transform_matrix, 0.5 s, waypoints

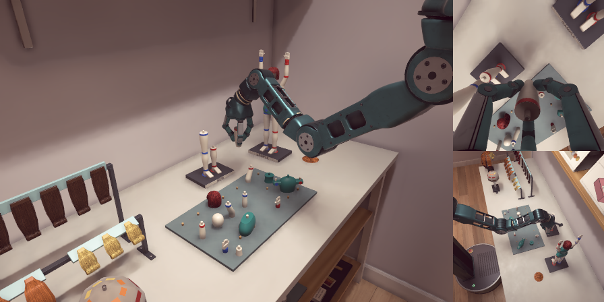R 658 -108 144, 10 -7 -99, -96 -28 -7, 19, tips 0 -17 151, 15 9 151, -16 9 151. Base. Camera -10 674 596, 61 -66 -44, -74 -67 -2
matrix: 0.276 -0.956 0.097 0.658 -0.957 -0.283 -0.067 -0.108 0.091 -0.075 -0.993 0.144; gripper: 0.019; thumb: 0.000 -0.017 0.151; index: 0.015 0.009 0.151; middle: -0.016 0.009 0.151
base: 0.000 0.000 0.000

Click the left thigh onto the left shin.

matrix: 0.350 -0.931 0.104 0.712 -0.933 -0.356 -0.052 -0.069 0.085 -0.079 -0.993 0.179; gripper: 0.005; thumb: 0.000 0.001 0.140; index: -0.007 -0.005 0.135; middle: 0.009 -0.006 0.134
